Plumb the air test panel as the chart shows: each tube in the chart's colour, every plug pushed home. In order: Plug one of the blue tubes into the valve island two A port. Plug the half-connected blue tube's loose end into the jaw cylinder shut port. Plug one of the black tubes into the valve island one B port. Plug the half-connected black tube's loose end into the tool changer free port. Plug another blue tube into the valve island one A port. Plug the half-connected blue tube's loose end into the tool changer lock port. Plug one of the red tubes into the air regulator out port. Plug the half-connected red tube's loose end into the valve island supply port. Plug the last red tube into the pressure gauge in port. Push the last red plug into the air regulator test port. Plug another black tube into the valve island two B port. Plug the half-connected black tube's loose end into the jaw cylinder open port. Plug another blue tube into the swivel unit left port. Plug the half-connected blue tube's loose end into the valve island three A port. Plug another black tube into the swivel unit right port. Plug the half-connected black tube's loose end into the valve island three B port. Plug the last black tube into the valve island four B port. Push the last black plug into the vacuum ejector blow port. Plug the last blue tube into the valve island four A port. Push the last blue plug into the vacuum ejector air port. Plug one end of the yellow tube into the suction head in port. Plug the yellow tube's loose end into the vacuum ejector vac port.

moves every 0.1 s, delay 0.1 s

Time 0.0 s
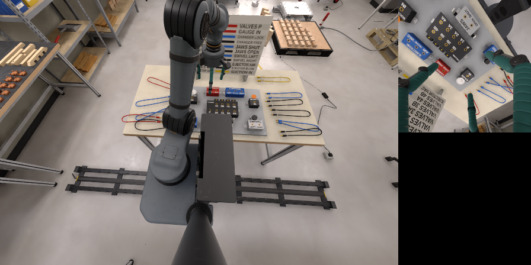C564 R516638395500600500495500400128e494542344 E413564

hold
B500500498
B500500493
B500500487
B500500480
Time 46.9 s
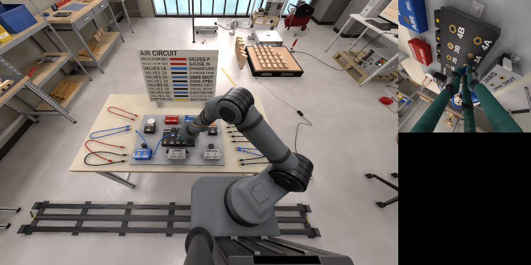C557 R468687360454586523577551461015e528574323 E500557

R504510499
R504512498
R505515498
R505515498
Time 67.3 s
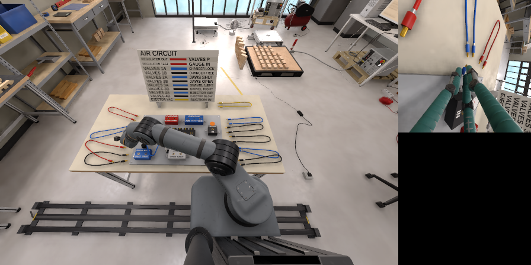C557 R385696382463568563424439521015e453606321 E500557

R498479499
R499485499
R499492500
hold
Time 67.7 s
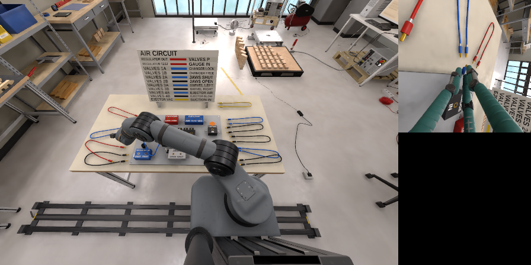C557 R384688381463568563424439521015e453598320 E500557

R500499501
hold
hold
hold
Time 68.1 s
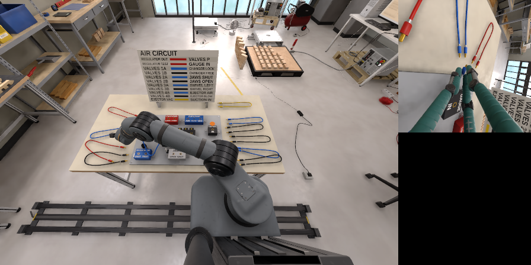C557 R385687382463568563424439521015e453598320 E500557

hold
hold
R500495500
R500488500
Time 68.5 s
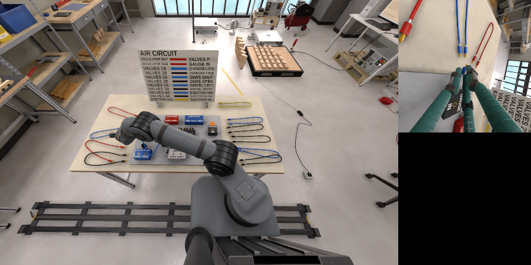C557 R385687382463568563424439521015e453598320 E500557

R500479500
R501470500
R501463499
R502461498500499500500
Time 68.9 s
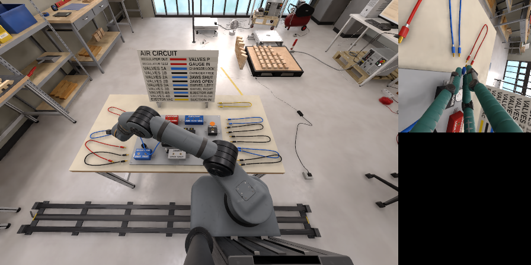C557 R385677382463568563424439521015e455591320 E500557

R505466497500496499500
R509474496500492498500
R514484494500488497500
R518493492499485496500
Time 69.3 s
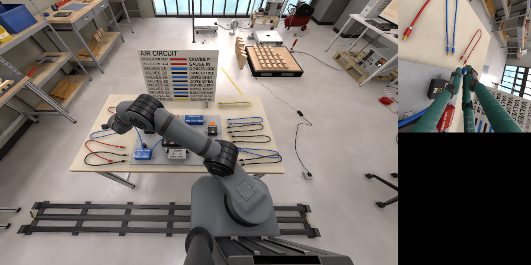C557 R388663380457568559421440512015e463575320 E500557

R520498490499483496500
R521501489499481496500
R522502489499481496500
R522501489499481496500
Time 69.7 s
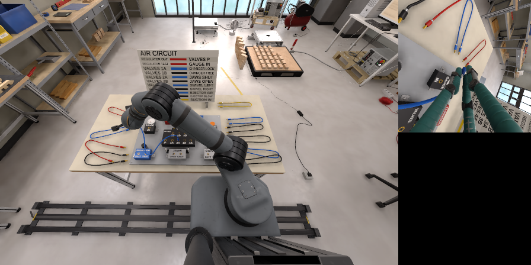C557 R396662376449571548417444493015e473571323 E500557

R521502489499481496500
R521501489499480496500
R521501489499480496500
R521501489498481496500
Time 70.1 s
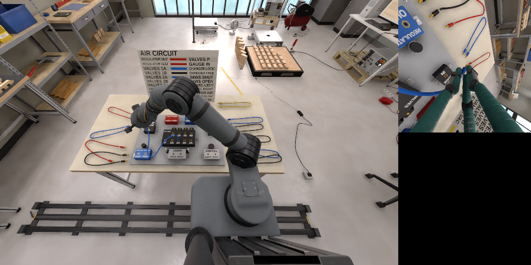C557 R406662371441575531420450467015e491569329 E500557

R521501489498481496500
R521501489499480496500e522497510
R521501489499480496500e518496510
R520501490499481496500
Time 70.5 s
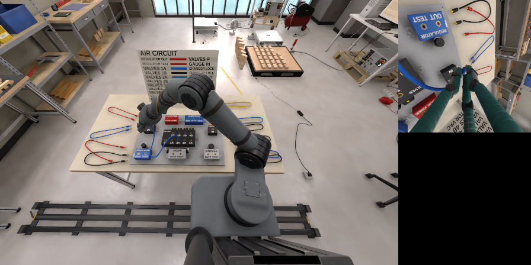C557 R414662366439578515428453449015e499568332 E500557

R521501491499481496500
R521501490499481496500
R521501489500481495500
R521501489501482494500
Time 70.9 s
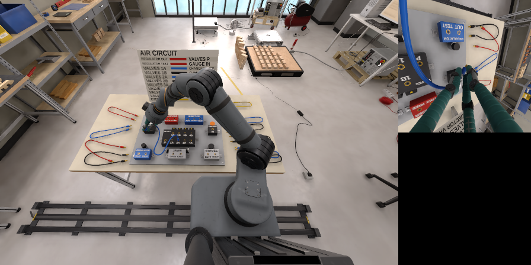C557 R423662362442581498442457431015e505567336 E500557

R522501488503485493500
R523501487506488491500
R524501484509490489500
R524501484511492487500
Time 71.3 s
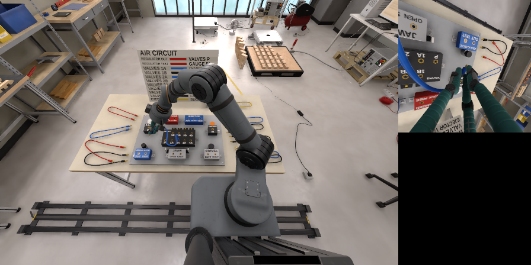C557 R433662357452587493454468417015e507563335 E500557

R524502484513494486500
R524502484513494486500
R524501483513494486500
R525501484514495486500
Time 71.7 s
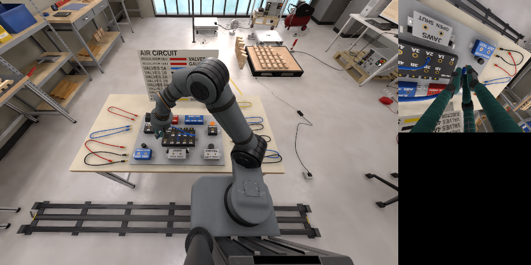C557 R444662350469595506459492409015e507554326 E500557

R525502484514495487500
R524502484514494487500
R524502485514494486500
R524501485514495486500
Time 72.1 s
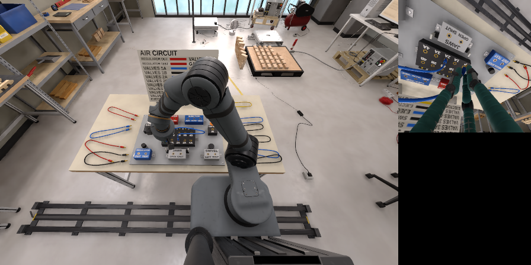C557 R455663343485596523468518407015e504549315 E500557

R524501484514495487500
R524502485514495487500
R522507486512495488500
R519512488510496490500
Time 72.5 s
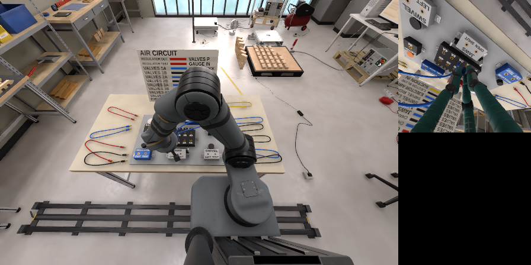C557 R465663336501591542480541411015e500549306 E500557

R514519492507497493500
R509524495505498496500
R504526498502499498500
R501524499
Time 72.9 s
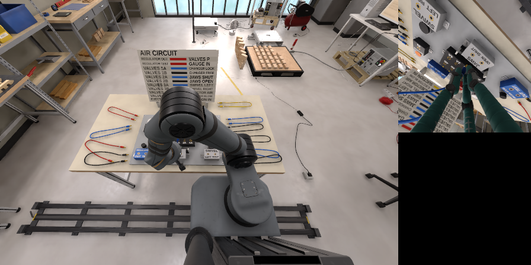C557 R471674333507585552488552416015e489557298 E500557

R500518500
R500510500
R501504500
hold
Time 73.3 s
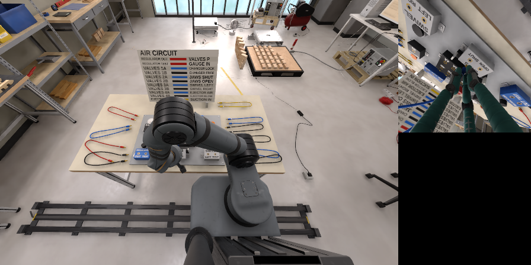C557 R471679333507586551488552415015e487561298 E500557

hold
hold
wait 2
R500501499
R500503499
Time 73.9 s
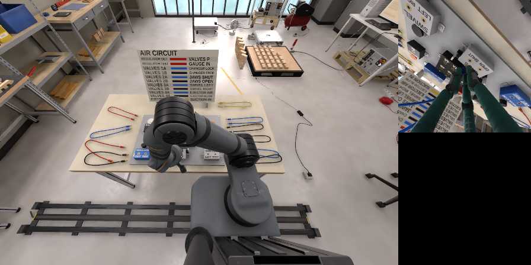C557 R471679333507586551488551415015e487561298 E500557

R499505499499500500500
R499508498498500501500
R500510498
R500509500499499501500
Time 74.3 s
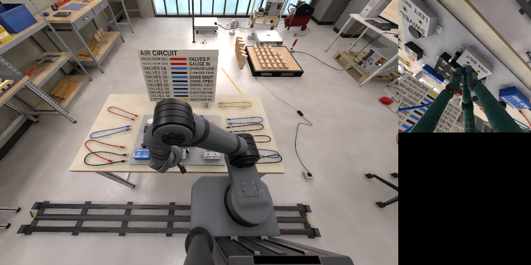C557 R471683332506587550488550414015e486563298 E500557

R499508501
R499507502
R499506501
R500504500
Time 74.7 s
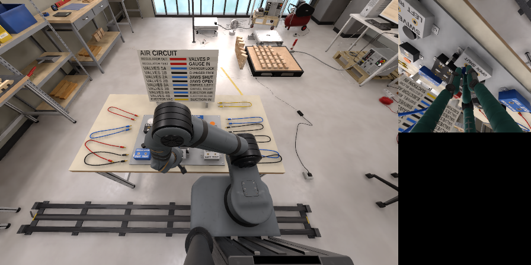C557 R470685333506587549488550414015e485565299 E500557

R500502499
hold
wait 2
R500502500
R500504499
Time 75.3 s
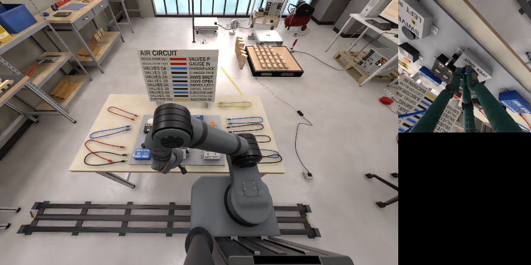C557 R471686333506587550488550414015e485566298 E500557

R500506499
R500508499
R500508500
R500509500
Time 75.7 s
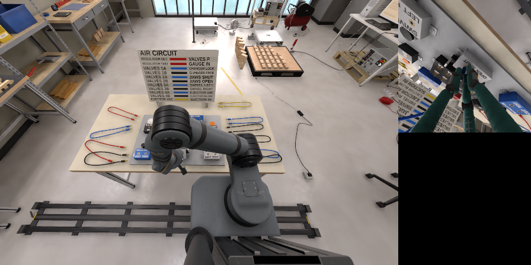C557 R470688333506586550488550414015e484567298 E500557

R500510500
R500509500
hold
hold
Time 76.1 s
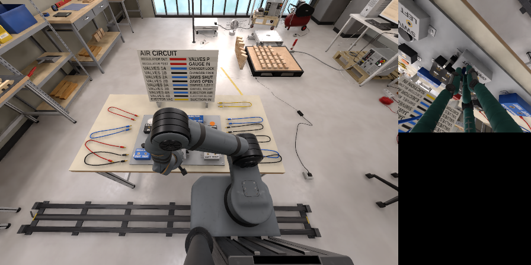C557 R470689333506586551488551415015e483569298 E500557

hold
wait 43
R500504500
R500501500498500500510
R499501500498500500509
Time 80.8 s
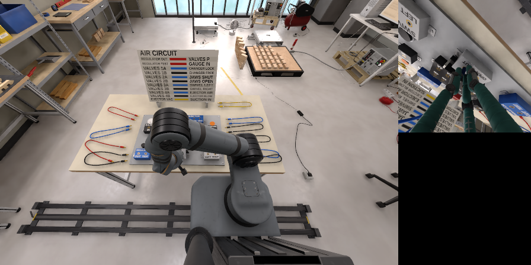C557 R470689333506586550488550415016e484569298 E500557

hold
hold
R500500500
R500499499
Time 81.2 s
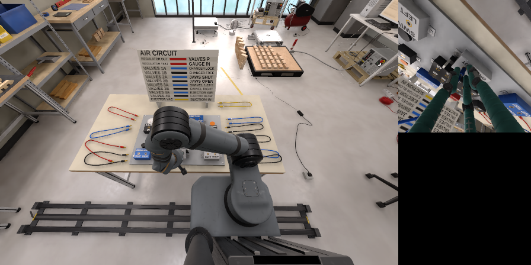C557 R470689333506587549488549414024e483568299 E500557

R500497498
R500492495
R499487493
R498480492
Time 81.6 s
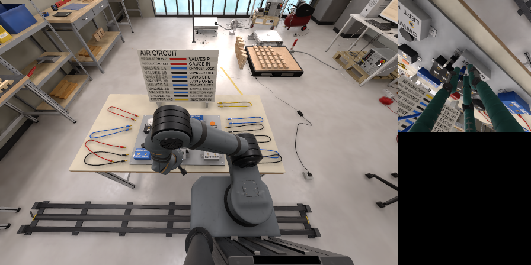C557 R470685331505587549488549414024e485565297 E500557

R499474491
R500468492
R500464495
R499461498
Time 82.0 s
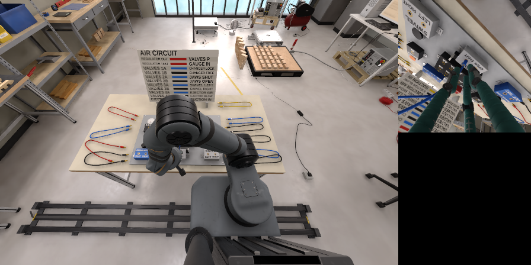C557 R470674328505587549488549414024e489557296 E500557

R499459499
R500458500
R501458501
R501458501
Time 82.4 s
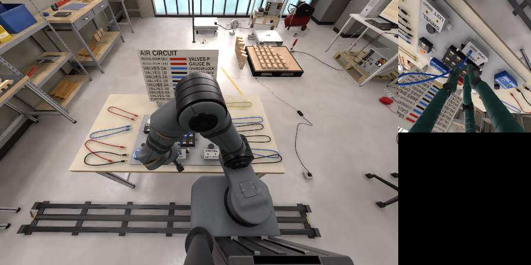C557 R470653327505587548488549414024e504544298 E500557

R500458500
R500458500
R500459501
R500464501
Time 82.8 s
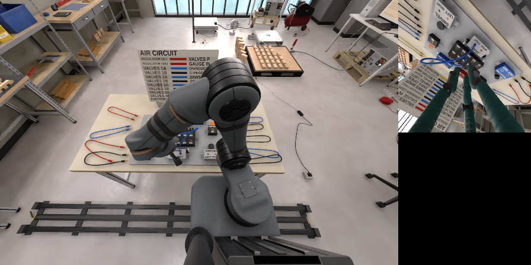C557 R470637327505587548488549413024e514541299 E500557

R500470501
R499478501
R499486500
R500494500
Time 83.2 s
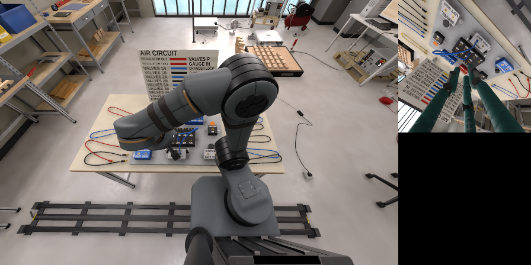C557 R470626327505587548488549413024e520539300 E500557

R500498501
R500500501
hold
hold
hold
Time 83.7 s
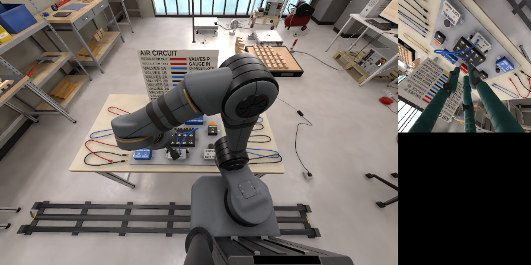C557 R470625327506587549488549414024e520539300 E500557

B500502500
B500509500
B500519500
B500530500
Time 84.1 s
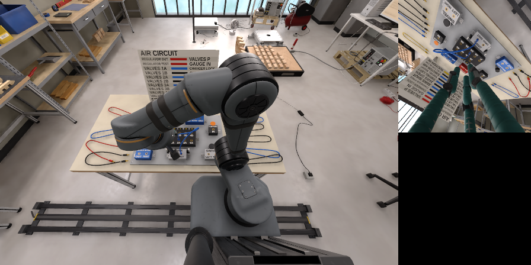C557 R470625327505587549488549414024e520539300 E500557

B501539500
B501547499
B500554499
B500560500
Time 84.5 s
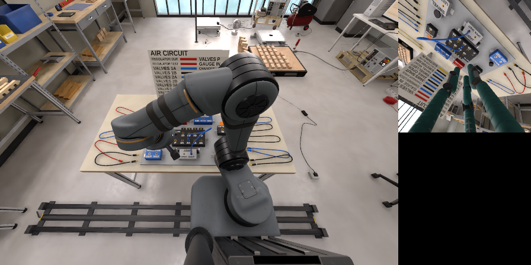C557 R470625327505587549488549414024e523539299 E500557

B501564500
B501566499
B500568499
B501568500
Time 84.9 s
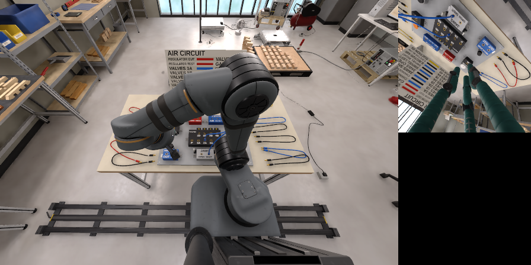C557 R470625327506587549488549414024e524539299 E500557

B501566500
B500563499
B500558499
B501551500
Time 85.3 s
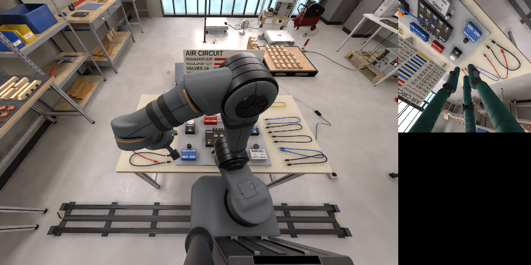C557 R470625327506587549488549414024e524539299 E500557

B501544500
B500536500
B500527500
B500517500
